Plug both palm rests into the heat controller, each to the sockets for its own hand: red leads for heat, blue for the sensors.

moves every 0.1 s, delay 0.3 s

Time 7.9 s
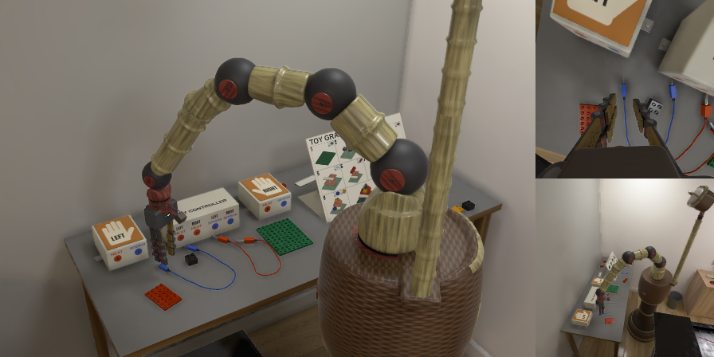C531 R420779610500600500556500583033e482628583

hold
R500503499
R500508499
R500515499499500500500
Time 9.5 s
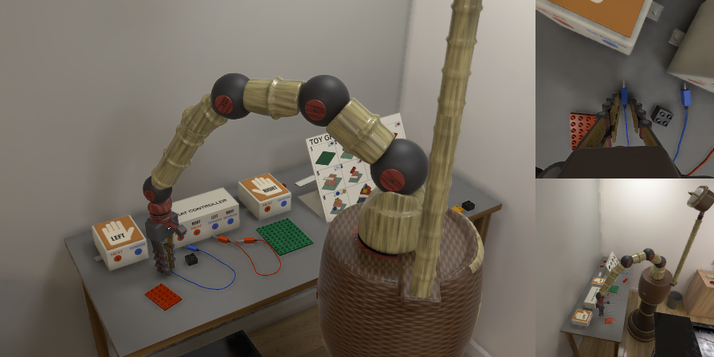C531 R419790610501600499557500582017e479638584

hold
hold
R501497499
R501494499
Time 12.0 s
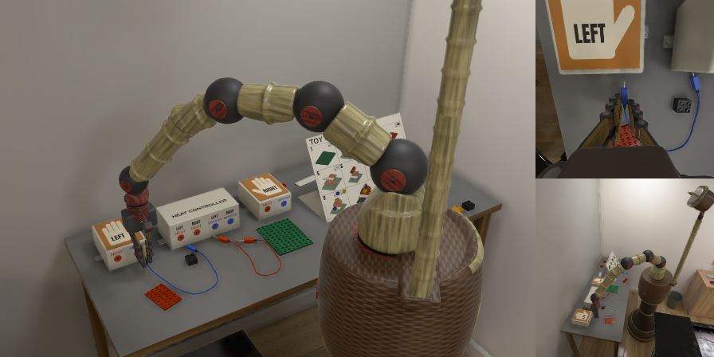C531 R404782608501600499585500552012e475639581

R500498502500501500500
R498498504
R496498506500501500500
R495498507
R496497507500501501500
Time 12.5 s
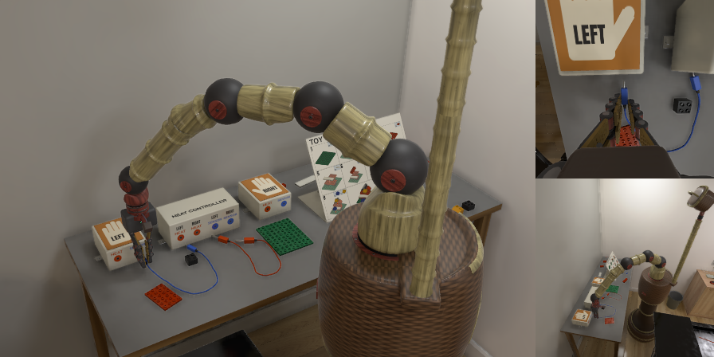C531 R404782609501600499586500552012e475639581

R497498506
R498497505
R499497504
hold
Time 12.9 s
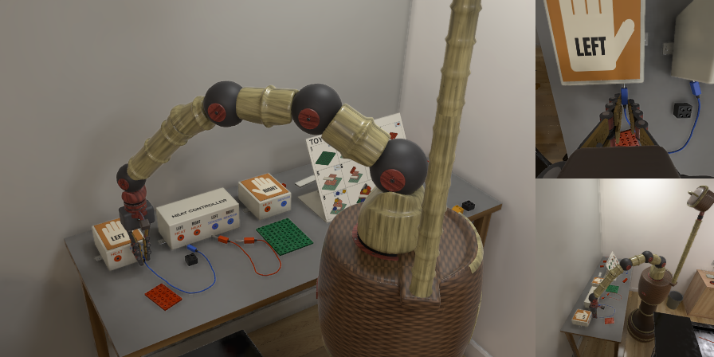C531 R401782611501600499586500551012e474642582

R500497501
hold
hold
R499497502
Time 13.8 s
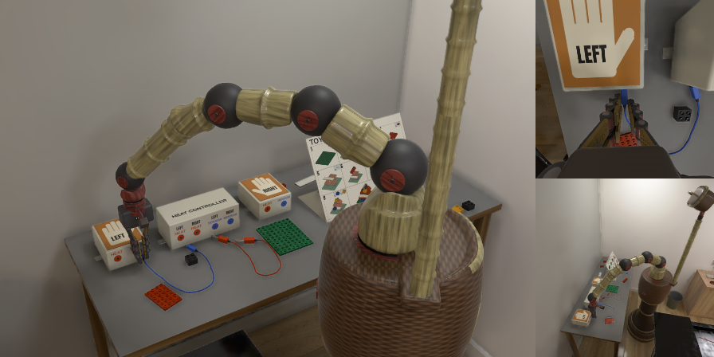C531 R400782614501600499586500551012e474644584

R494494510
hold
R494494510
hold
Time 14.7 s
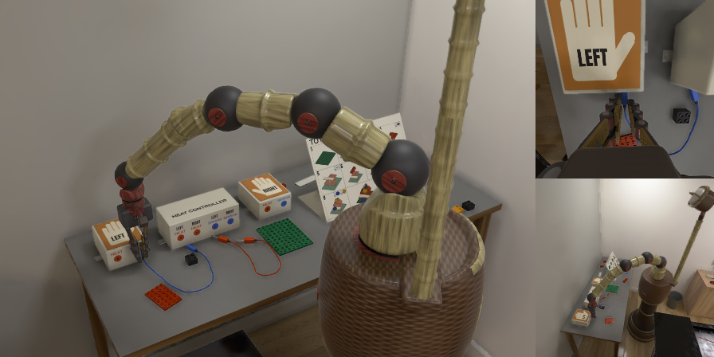C531 R400782614501600499586499551012e474645584

hold
hold
hold
hold
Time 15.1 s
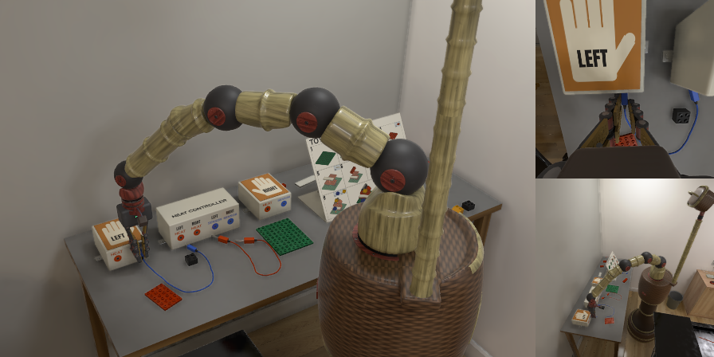C531 R399782615502600498586499551015e474645584

hold
hold
R502494498
R504488497
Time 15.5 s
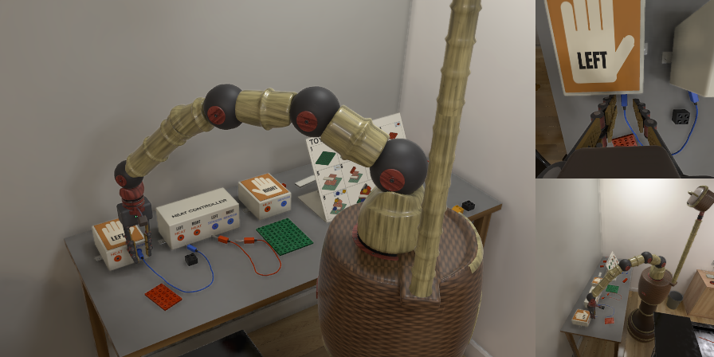C531 R399782615501600499586499551033e474645584

R510481495500498500500
R519477495500496500500
R533478496500493501500
R543481499501490501500
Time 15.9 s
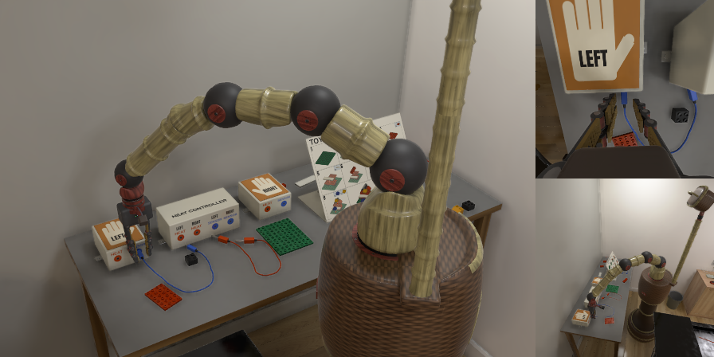C531 R400780614501600499586499551033e474642584

R550489504501488500500
R550496512500487500500
R550503521499487499500
R547506528500488499500
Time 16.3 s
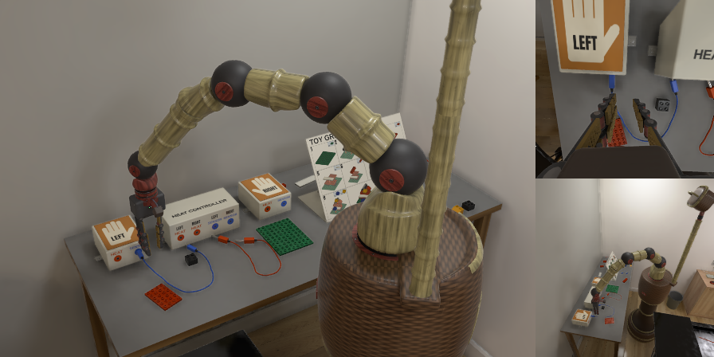C531 R412772613500600500580500560033e481627583

R546508532500488499500
R545508534500488499500
R546508534500488499500
R545508534500489500500
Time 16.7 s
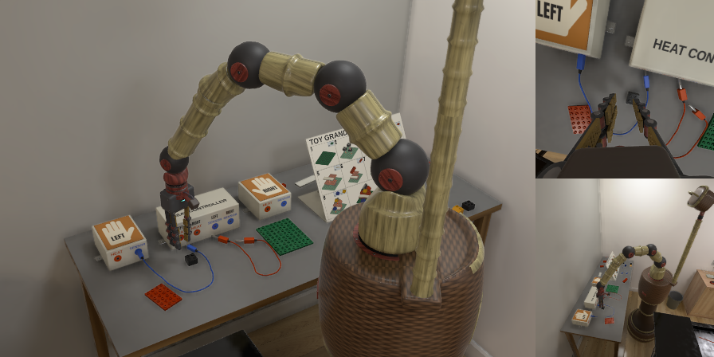C531 R433773621499600500568501573033e490620590

R541507530501490500500
R535506526501491499500
R525504518501493499500
R515502510
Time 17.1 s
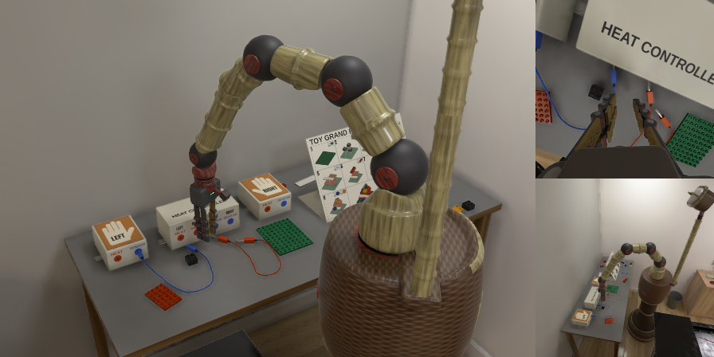C531 R451777636500600499554501584033e498620601

R507500504501498500500
hold
R501498499
hold
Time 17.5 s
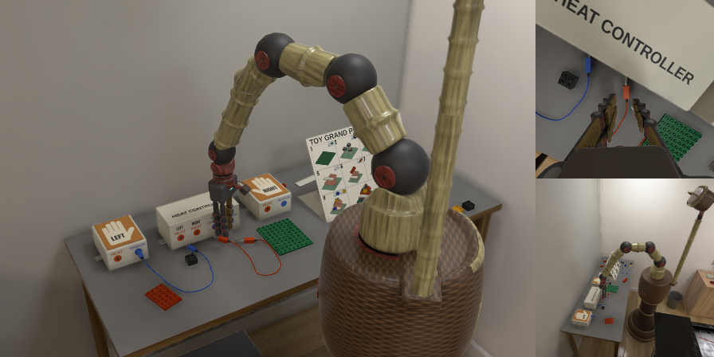C531 R462779645500600499546501589033e504621607

hold
hold
R501502499
R501507499
R501514499500501500500
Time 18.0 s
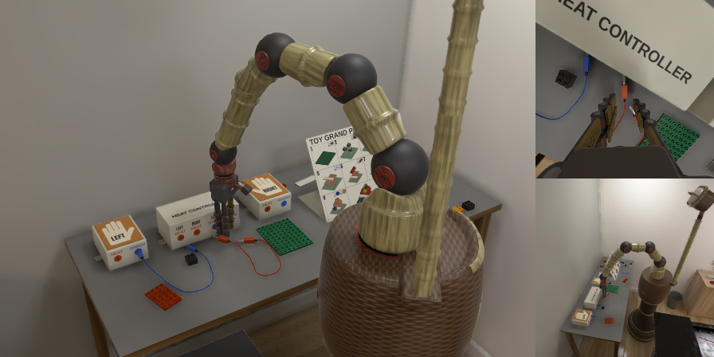C531 R463780645500600499545501589033e504621607

R501518499
R501517499
R501514498500500500500
R501509498
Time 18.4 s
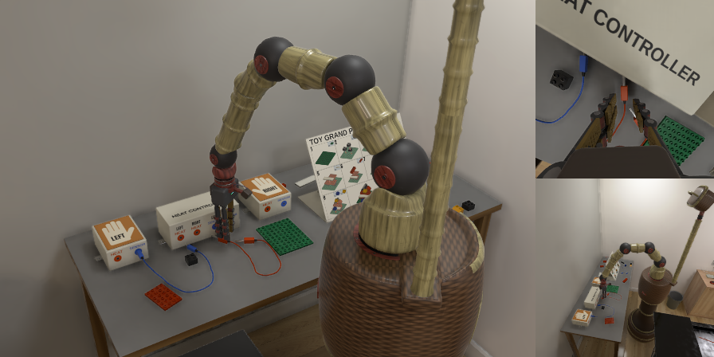C531 R463784645500600499546501589033e503624608

R501505498
hold
hold
R501498499500500500467
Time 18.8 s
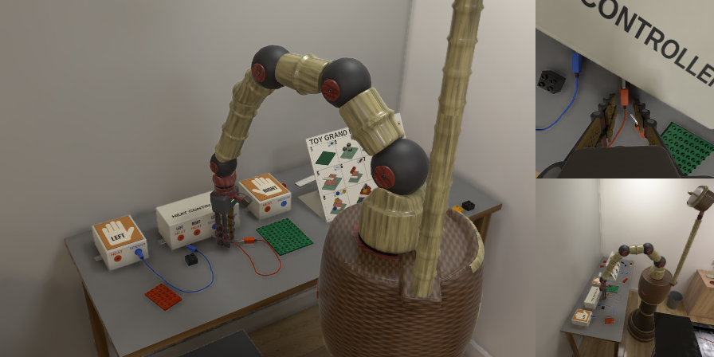C531 R463790645500600499546501589033e502630609

hold
hold
hold
hold
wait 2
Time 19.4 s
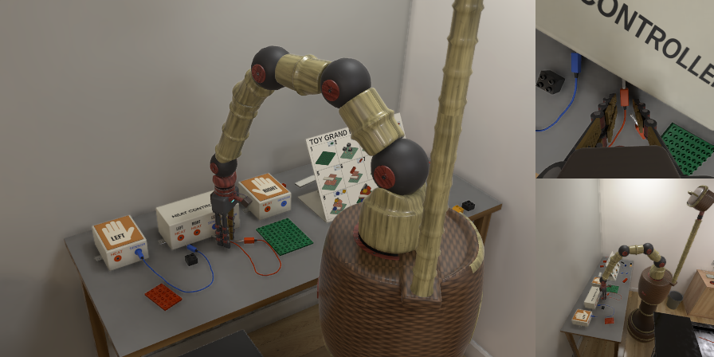C531 R463791645500600499546501589031e501630610

hold
hold
hold
hold
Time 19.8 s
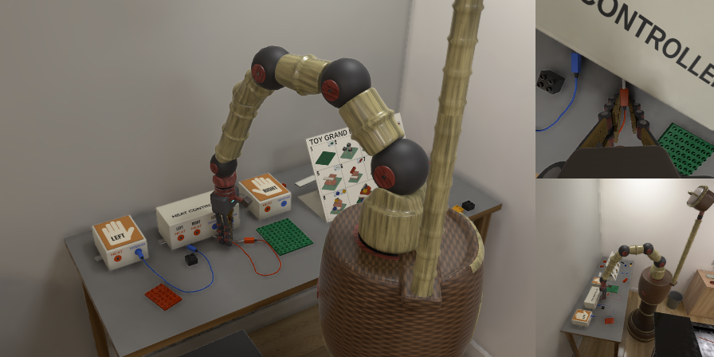C531 R463791645500600499546501589015e501630610

R502495498
R503490495
R504482491500501500500
R505474487
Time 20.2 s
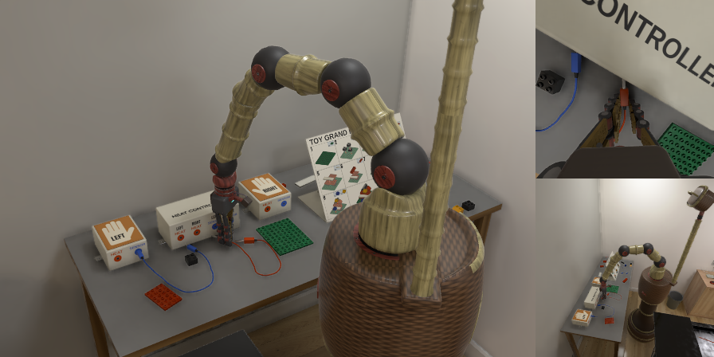C531 R463791645500600499546501589015e501630610

R505464482500503500500
R505457477500505500500
R504452474499507500500
R503451472499508499500
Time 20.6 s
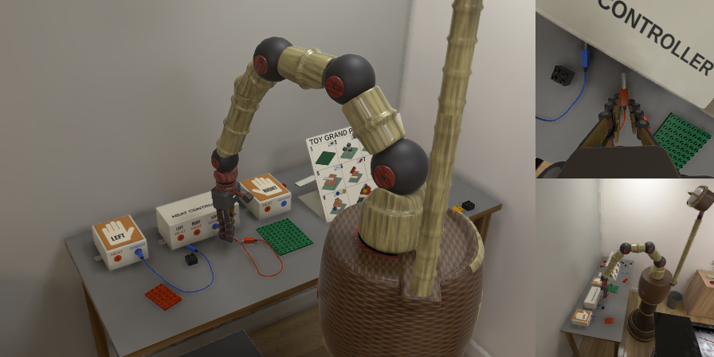C531 R465783641500600499547501588015e503624607

R502449471499508499500
R502449471499508499500
R502449471499508500500
R503449472499509500500
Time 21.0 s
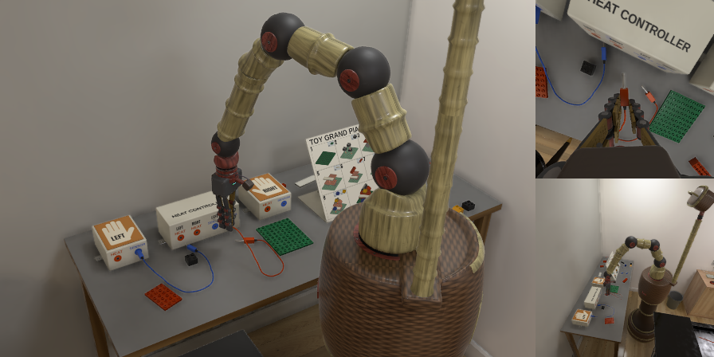C531 R466763631500600500555500583015e508606597

R503448471499509499500
R502448471499508499500
R502449471499508499500
R502449471499509500500
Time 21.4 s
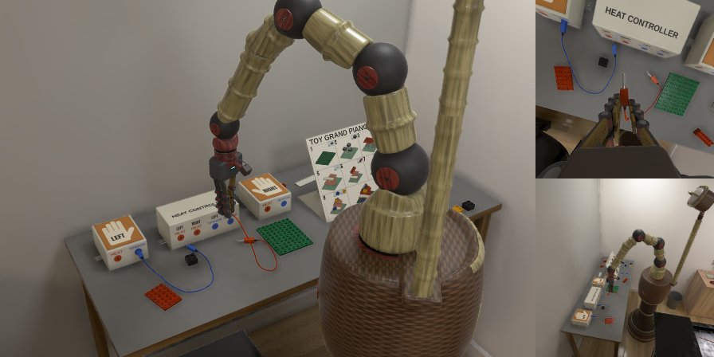C531 R467742619499600500565501576015e515589585

R502448471499509500500
R503448471499508499500
R503448471499508499500
R502449472499508500500
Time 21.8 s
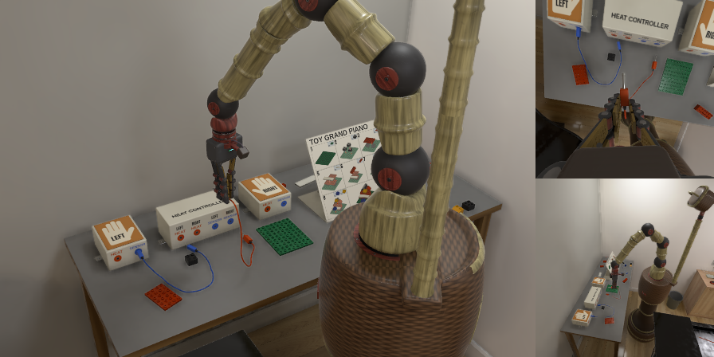C531 R468721607499600500574501567015e526575572

R501451473499508500500
R499456474499508499500
R492471479499507499500
R485490486499505500500
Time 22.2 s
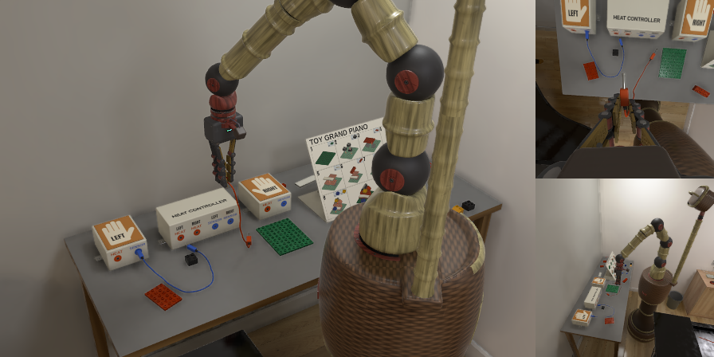C531 R469700595499600500581501559015e539565560

R476512494499503500500
R470529499499501500500
R467539502
R465541503
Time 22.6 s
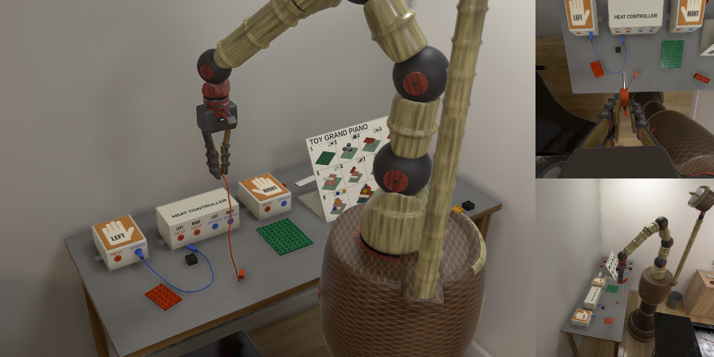C531 R464692588500600500586500551015e544562554

R466542503
R467542503
R466542503
R465542503
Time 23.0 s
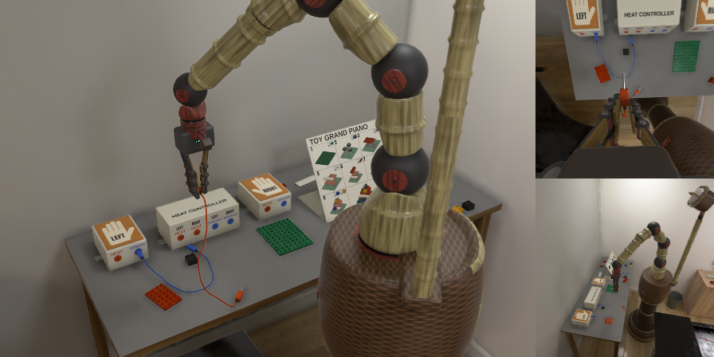C531 R449708588501600499586499551015e526570560

R465543503
R465543504500499501500
R465543504
R465542504
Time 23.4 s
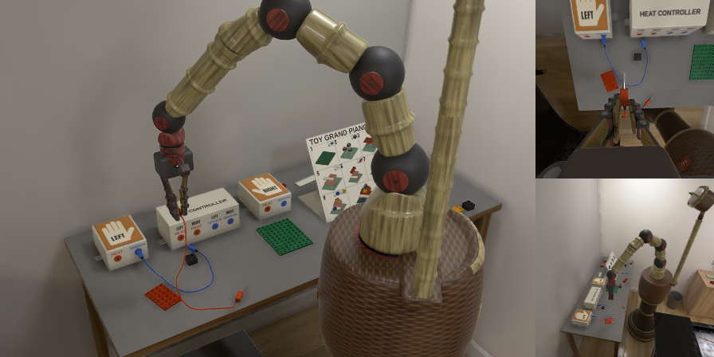C531 R435727589501600499586499551015e508583565

R465542503
R465542503
R465543503
R465542504
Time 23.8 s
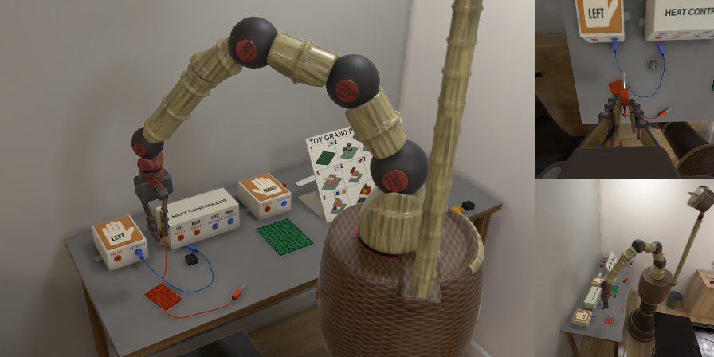C531 R420746591502600498586499551015e492600569

R466541504
R468539504
R473535506
R478529507
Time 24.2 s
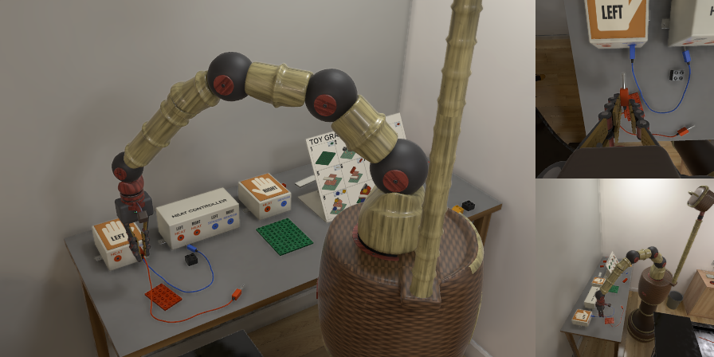C531 R405764592502600498586499551015e479620571

R486521508
R492514508
R496508506
R499503504
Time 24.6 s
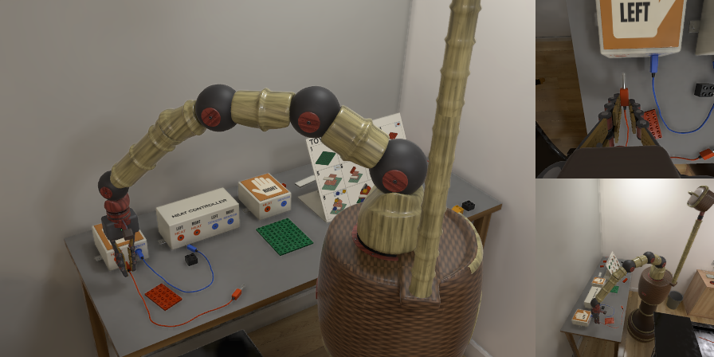C531 R393779594502600499586499551015e471640572

R500501502
hold
hold
hold
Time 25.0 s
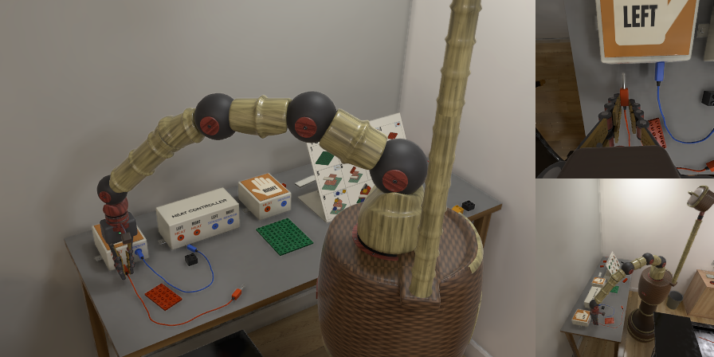C531 R392783596501600499586500552015e470646573

hold
R500498502
R498498505
R497498507500501500500
R497498508
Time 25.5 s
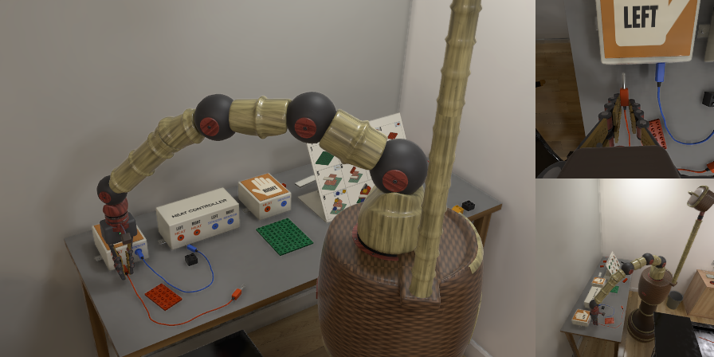C531 R391783596501600499586500552015e470646574

R497498507
R497497506
R498498505501500500500
R499498503
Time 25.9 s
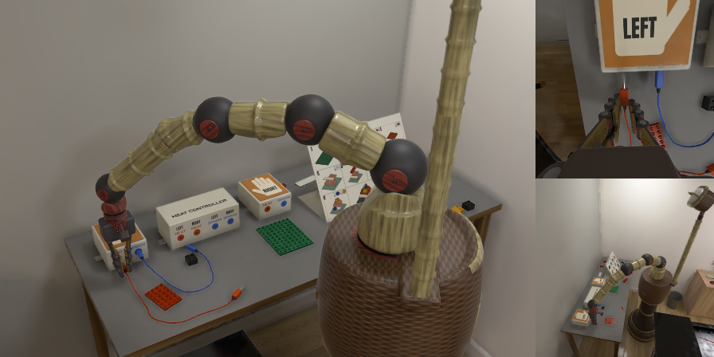C531 R389783599501600499586500551015e469649575

R500498501
hold
hold
hold
